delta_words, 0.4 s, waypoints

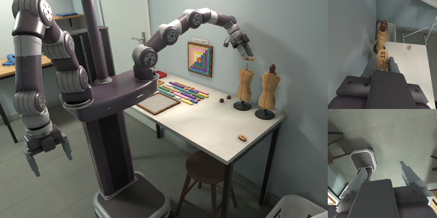R -391 508 584, 0 100 0, -74 0 -67, 94. L 451 426 1317, 40 74 -54, -81 0 -58, 36. Base. Camera 1514, -3 49 87, 100 6 0

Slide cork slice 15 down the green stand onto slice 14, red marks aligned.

R right 0 tipaway 0 L down 15 tipaway 0 close 10 B500500500
